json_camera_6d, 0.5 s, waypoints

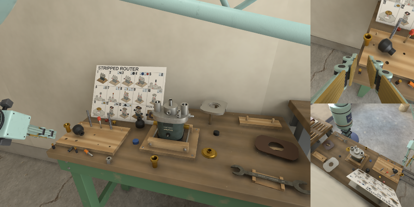R -457 130 753, 12 30 94, 99 1 -13, 27. Base. Camera 1276, -6 -89 -45
{"arm": {"position": [-0.457, 0.130, 0.753], "rotation": [0.045, -0.953, 0.301, 0.991, 0.005, -0.132], "gripper": 0.027}, "base": [0.000, 0.000, 0.000]}

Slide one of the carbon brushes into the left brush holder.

{"arm": {"position": [-0.455, 0.158, 0.770], "rotation": [-0.030, -0.949, 0.314, 0.998, -0.043, -0.036], "gripper": 0.027}, "base": [0.000, 0.000, 0.000]}
